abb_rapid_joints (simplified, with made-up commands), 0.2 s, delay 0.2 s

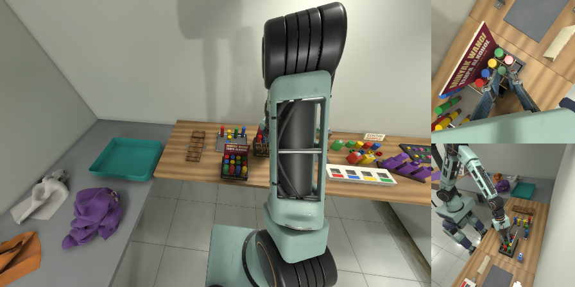R joints -19 33 -27 113 4 21 36, 545 -91 93, 25 -23 -94, -67 -75 1, 21. Torso joints 397. Base. Camera -3 144 680, 65 7 -76, 11 -99 0
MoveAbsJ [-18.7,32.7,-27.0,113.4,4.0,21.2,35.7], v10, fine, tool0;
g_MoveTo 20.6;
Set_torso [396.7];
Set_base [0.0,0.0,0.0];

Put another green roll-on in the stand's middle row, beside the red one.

MoveAbsJ [-18.7,32.8,-27.0,113.5,4.0,21.1,35.7], v10, fine, tool0;
g_MoveTo 35.6;
